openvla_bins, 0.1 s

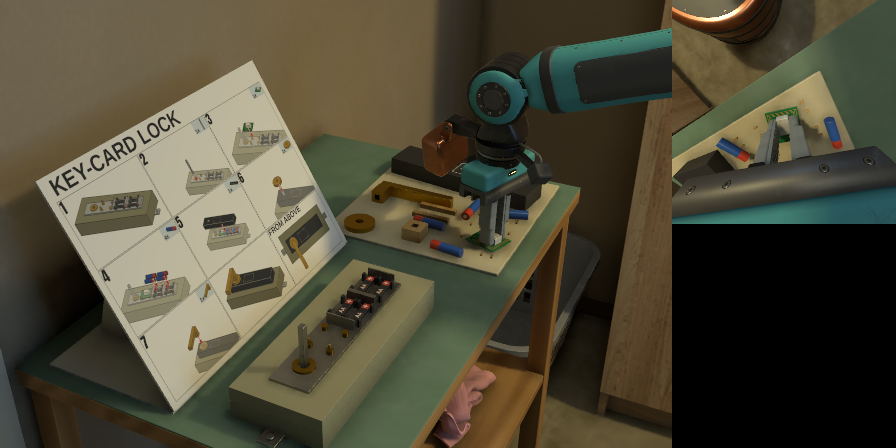R 229 13 1321, 1 87 49, -73 34 -59, 15. Camera 701, -2 -87 -50

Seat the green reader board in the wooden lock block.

127 122 124 128 126 127 0
